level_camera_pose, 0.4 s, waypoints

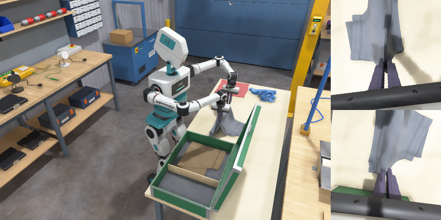R 372 1153 1502, 7 98 16, 91 0 -41, 4. L 479 1154 1711, -7 99 -12, -89 -1 45, 8. Base. Camera 1319, -2 57 82, 100 4 0
R593788625507598516591500459004 L620789678493599488411499545008 B500500500

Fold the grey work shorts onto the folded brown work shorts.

R593787625507598516591500458003 L620788678493599488411499545005
